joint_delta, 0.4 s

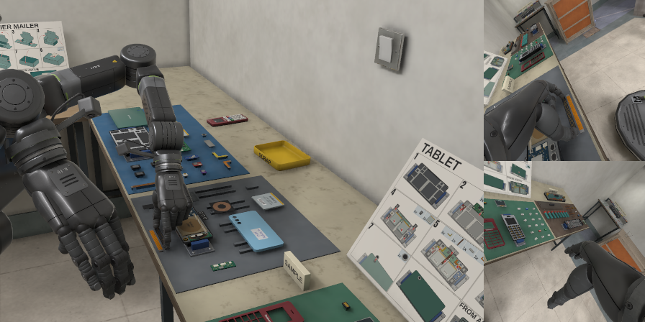R joints 111 66 -71 119 -105 110 -106, 431 -325 253, 0 0 -100, 88 -48 -1, 96, tips 15 -12 123, 21 106 124, 4 106 125, -13 107 122, -28 104 102. L joints 109 53 -118 120 97 -34 4, 396 106 19, -15 -9 -99, -51 86 0, 49, tips 15 -4 124, 15 -91 125, 6 -45 62, -10 -43 56, -22 -42 51. Torso joints 232. Base. Camera 675 -837 647, -10 90 -42, 99 11 2

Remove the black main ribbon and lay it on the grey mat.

L496499498499494504501485t501482500i501517500m500501501r500500501l501501500 B500500500
